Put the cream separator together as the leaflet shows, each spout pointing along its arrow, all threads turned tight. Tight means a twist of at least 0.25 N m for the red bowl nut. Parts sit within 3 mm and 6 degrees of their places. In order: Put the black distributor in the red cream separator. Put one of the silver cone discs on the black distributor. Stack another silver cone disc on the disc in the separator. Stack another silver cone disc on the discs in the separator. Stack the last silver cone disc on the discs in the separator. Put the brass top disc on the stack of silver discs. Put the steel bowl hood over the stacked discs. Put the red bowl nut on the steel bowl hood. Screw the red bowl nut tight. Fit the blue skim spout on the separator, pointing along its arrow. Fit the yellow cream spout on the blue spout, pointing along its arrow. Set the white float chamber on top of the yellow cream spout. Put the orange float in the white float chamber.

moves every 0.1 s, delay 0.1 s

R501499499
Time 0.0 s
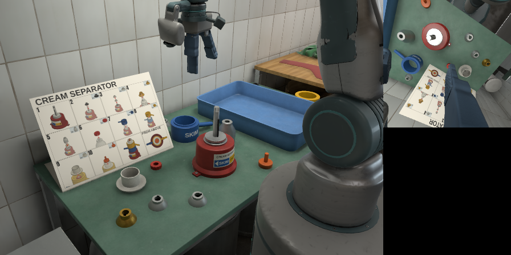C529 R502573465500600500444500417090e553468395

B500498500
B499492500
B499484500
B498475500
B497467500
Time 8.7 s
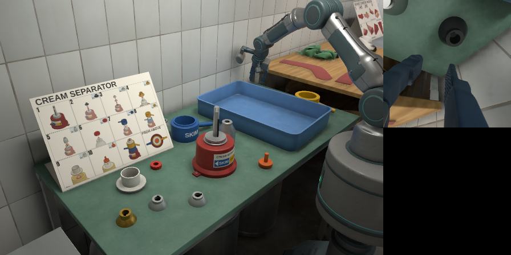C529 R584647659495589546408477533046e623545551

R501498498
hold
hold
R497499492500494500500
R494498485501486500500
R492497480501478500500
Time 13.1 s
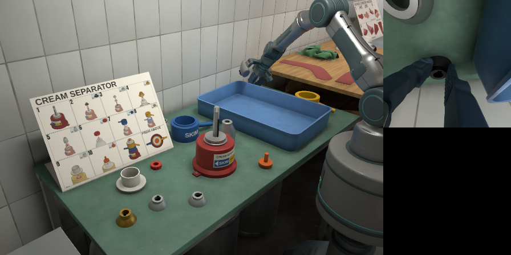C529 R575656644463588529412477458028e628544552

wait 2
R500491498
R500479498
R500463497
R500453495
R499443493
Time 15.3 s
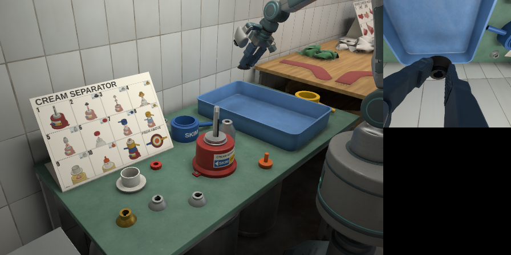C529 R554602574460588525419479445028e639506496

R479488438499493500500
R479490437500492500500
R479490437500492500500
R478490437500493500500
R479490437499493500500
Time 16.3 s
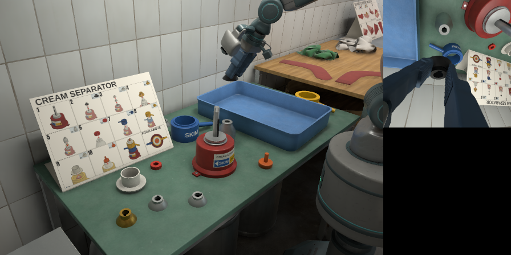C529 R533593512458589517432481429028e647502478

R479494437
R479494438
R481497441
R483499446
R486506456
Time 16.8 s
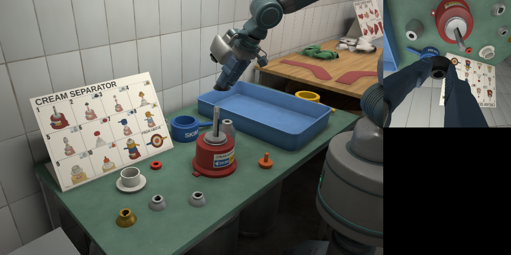C529 R523591482458589517432482429028e642503475

R490511467
R494516481
R498516492
R501510499
R502503501
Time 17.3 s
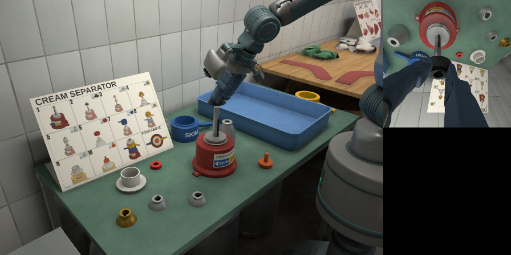C529 R519597470458589516432481429028e634504472

hold
hold
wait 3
R502498502
hold
hold
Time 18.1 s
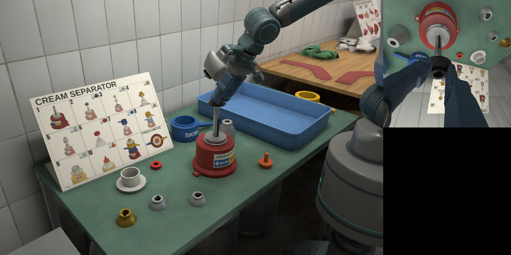C529 R519598470458589516432481429028e634504472

R502499500
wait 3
R502501500
R502503500
R502504500
R501504500
R501504501
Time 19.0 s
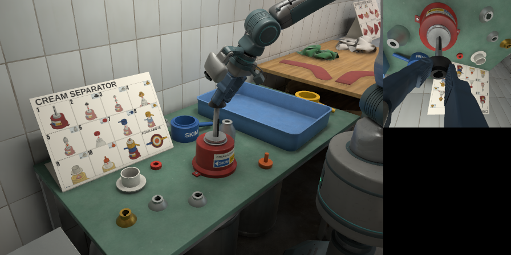C529 R519599470458589516432481429028e634504472

R501505501
R502504500
R502505500
R502504500
R501505501
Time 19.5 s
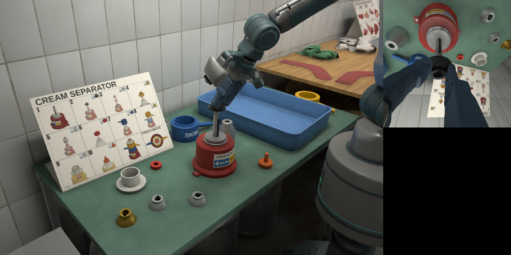C529 R519602470458589516432481429028e633505472

R501504500
R501504500
R502504500
R502505500
R502505500
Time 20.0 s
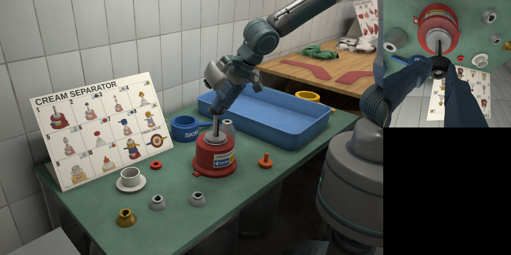C529 R519605470458589516432481429028e631505472

R501504500
R501504501
R502505501
R502505500
R502504500
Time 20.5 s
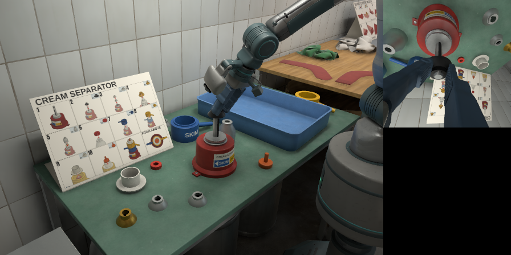C529 R519608470458589516432481429028e630505472

R501504500
R501504500
R501504500499500501500
R502504500
R502505501
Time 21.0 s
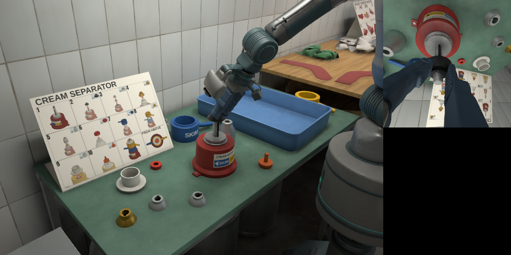C529 R519611470458589516433480429028e629506471

R502505500
R501505500
R501504500
R501504501
R502504501
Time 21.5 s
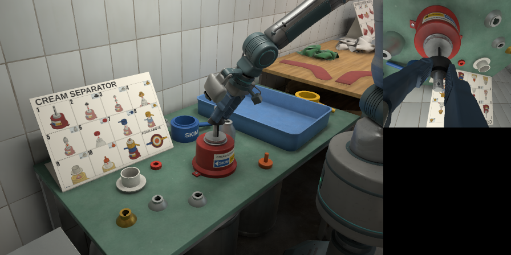C529 R519614470457589515433480429028e627506471

R502505500
R501504500
hold
hold
R502498500
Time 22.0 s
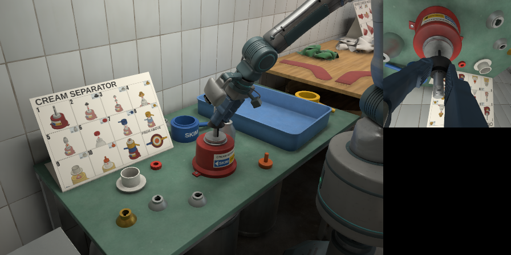C529 R519617470457589515433480429028e626507471

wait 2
R501501500
R501504500
R502508500
R502511500
R502514500
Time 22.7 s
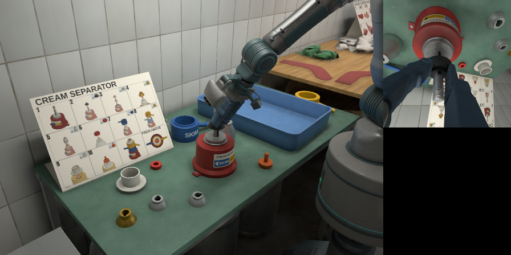C529 R519619470457589515433480429028e625507471

R501516500
R501513500
R501509501
R502505501
R502503500
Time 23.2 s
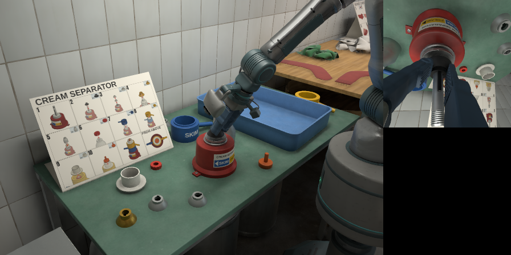C529 R519626470457589515433480429028e621508470

R502501500
hold
hold
R501499500500500500518
hold
hold
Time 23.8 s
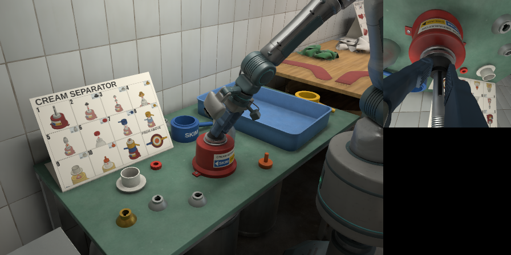C529 R519627470457589515433480429028e620509470

hold
hold
hold
R501496500
R502493498
R504484496
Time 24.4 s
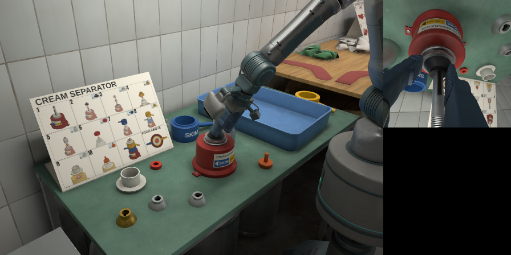C529 R519626470457589515433480429046e620509470

R506475493500499500500
R509467486500496500500
R509467476500492499500
R503483463499483499500
R494504453498475498500
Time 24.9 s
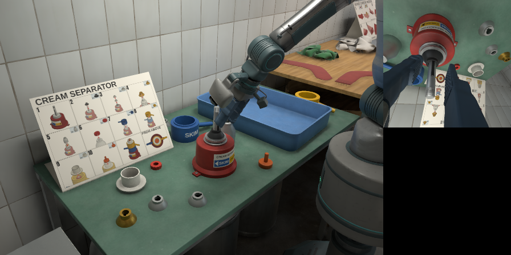C529 R522613460457589510441480421046e630506470

R488521452498470497500
R485527455499468497500
R486531460499467497500
R488534463499466497500
R490536466499468497500
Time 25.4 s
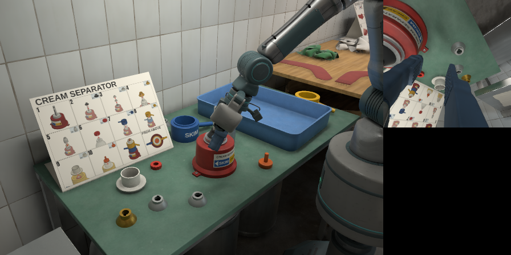C529 R516625440462592489484481403046e618510466

R491537469499470497500
R493535473499475498500
R495532478499480498500
R498527485500487499500
R499523492500492499500
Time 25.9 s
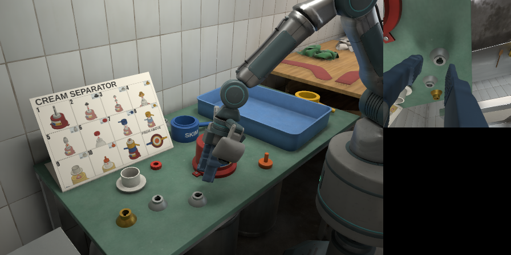C529 R512643426475593474526480405046e600520461

R500513497
hold
hold
hold
hold
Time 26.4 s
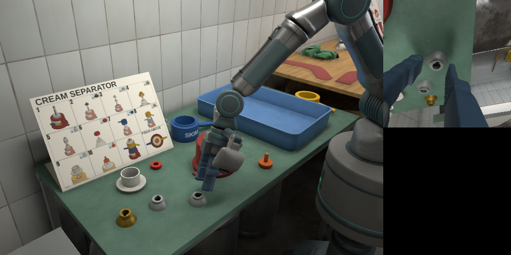C529 R511648425476593473530480407046e596524460

R500503499500499501500
R499507498499498501500
R497512497
R496513497499498500500
R497513498
R498511499
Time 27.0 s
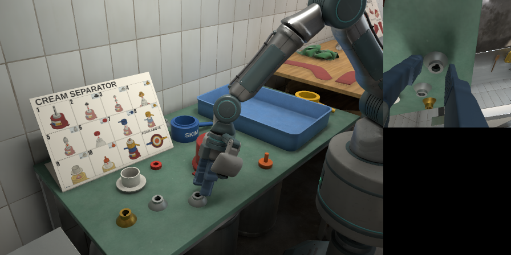C529 R510652424477593471533479408046e592527459

R498507500
R499505500
R500503501
R501501502
R501500502
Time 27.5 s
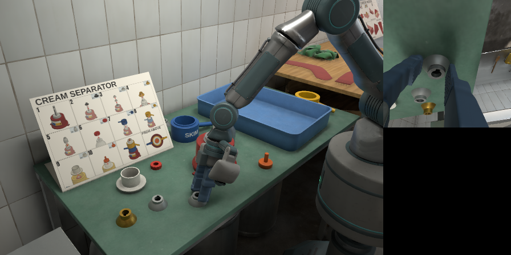C529 R508657423477593471533479408046e589530459

hold
R501499501
R501498501500500500476
hold
hold
hold
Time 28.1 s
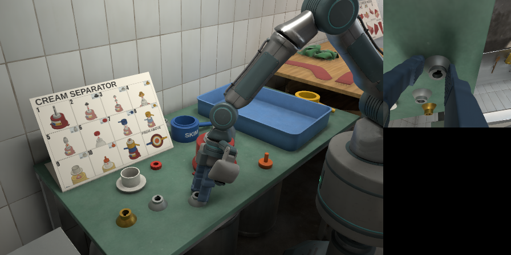C529 R508657424477593471533479408035e589530459

hold
R501501499500500500500
hold
hold
R502490500500500500490
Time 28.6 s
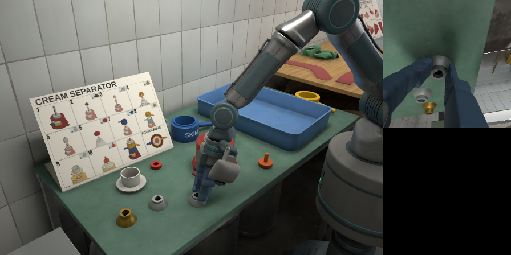C529 R508657424476593471533480408028e589529459

R502479501500501500500
R502465507500506500500
R503458514500512500500
R505451523500519501500
R506448530500524501500
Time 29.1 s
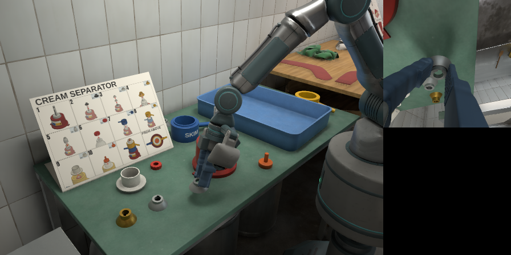C529 R509643428474593474523480405028e596523461

R507448535501527500500
R508450536501528500500
R508452537501529500500
R509452538501530500500
R510452539501529499500
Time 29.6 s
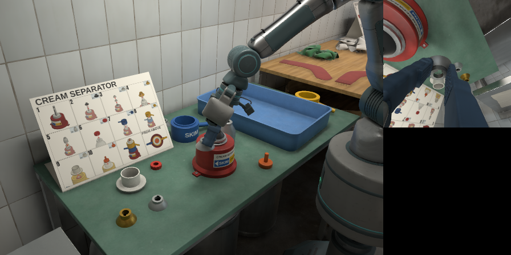C529 R512619445464593490476480405028e615511467

R511453539501528500500
R512457540502525500500
R513465540502522500500
R512482535501516499500
R510499528501511499500
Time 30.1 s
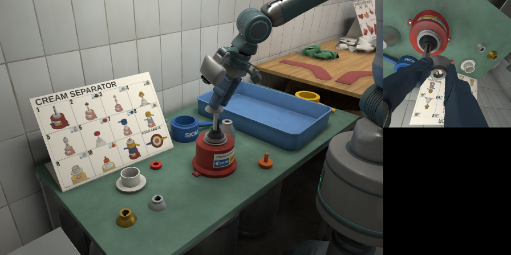C529 R518599465464593507438481423028e629506471

R507513516
R504516506501502500500
R502511501
hold
hold
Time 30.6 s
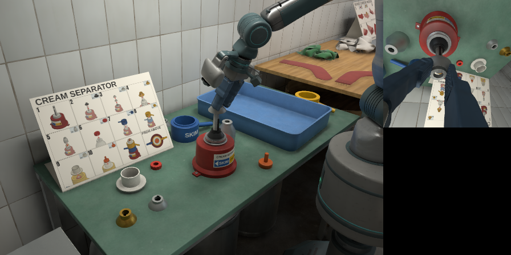C529 R520604470465593510433483428028e629506472

hold
R501499500
R500501500
R500502500501500501500
R501503500
R501502500
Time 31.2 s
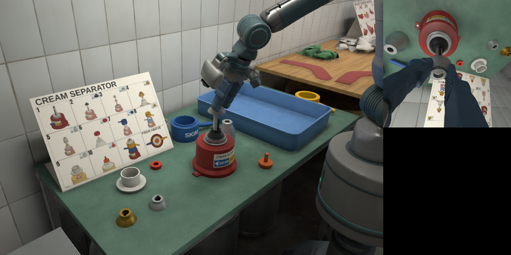C529 R519605470465593511433483428028e629506472

hold
hold
R502499500
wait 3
R502502501
R502507501
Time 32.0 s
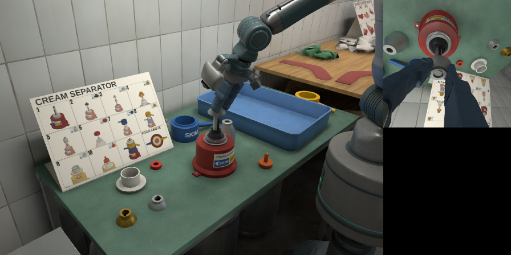C529 R519606470464593511433483428028e629506472

R501512500
R501516500
R501520500
R502524500
R502524500
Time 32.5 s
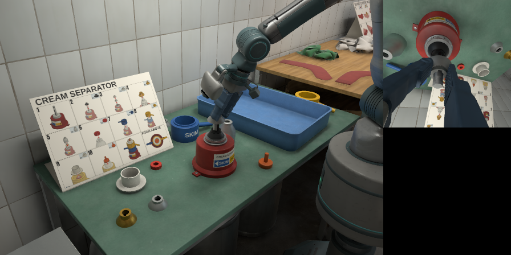C529 R519614470464593511433483428028e625507472

R501521500
R501515500
R502511500
R502506500
R501504500
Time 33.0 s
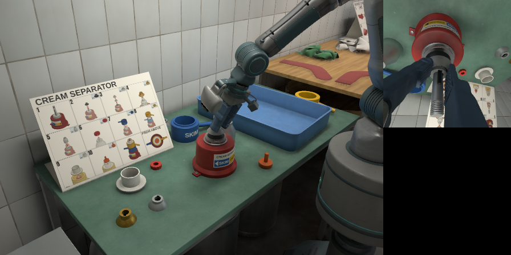C529 R519623470464593511433483428028e620509471

R501501500
hold
hold
R502498500500500500518
hold
hold
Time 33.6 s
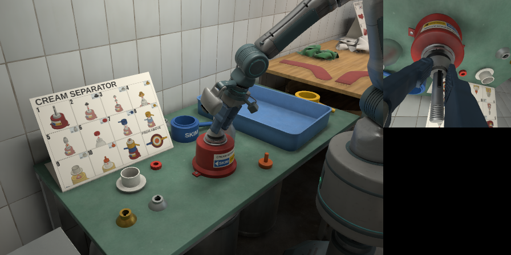C529 R519624470465593511433483428031e620509471

hold
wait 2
R501497499
R501493498
R503484497
R506476494500499500500
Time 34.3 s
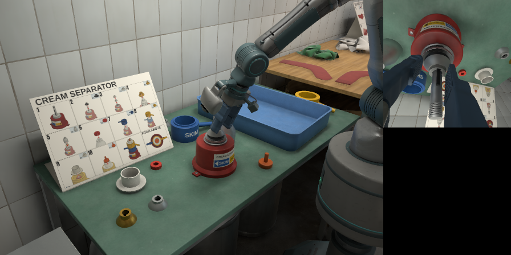C529 R519623470465593511433483428046e620509471

R507471484499495500500
R505472472499490500500
R500483459499482500500
R495497451500475500500
R487509451499470500500
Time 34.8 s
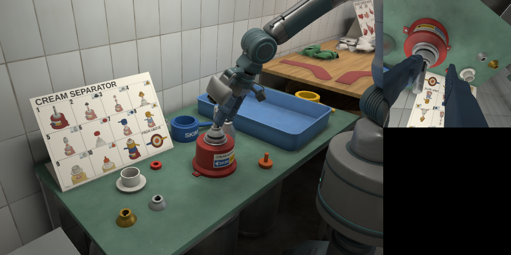C529 R521612457463593504447483417046e627506470

R480514456499467500500
R474519464498467500500
R471522470498466500500
R469524475498466500500
R468524478499466500500
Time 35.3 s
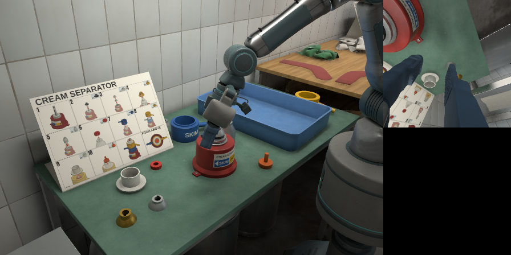C529 R509621437468593483499482402046e613512466

R467526480499467500500
R466527481499468500500
R467528482499469500500
R469527483499472500500
R474526486499477500500
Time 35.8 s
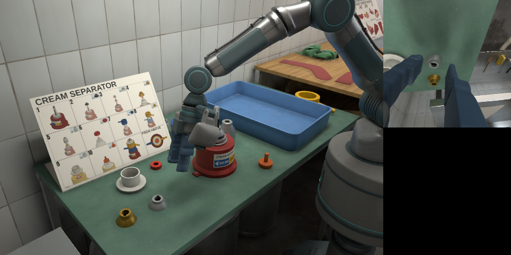C529 R490636426485593467555480419046e584533463

R478525489499482500500
R486523493499489500500
R493520496500495501500
R498511498500498501500
hold
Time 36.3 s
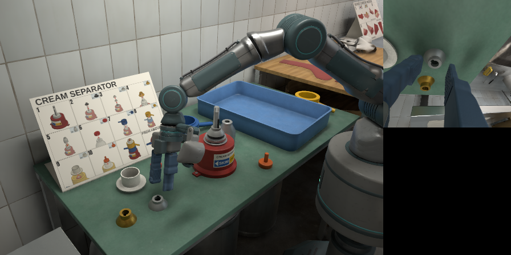C529 R483647423492593464569479431046e574546461

hold
hold
R501502500
R499507500
R498512499
R497514499
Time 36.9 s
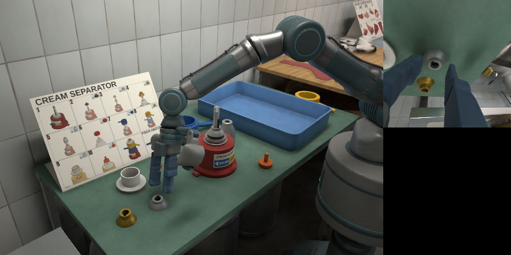C529 R483649422492593464570479431046e573548461

R498513498500500501500
R499511498
R500508499
R500505500
R500503501
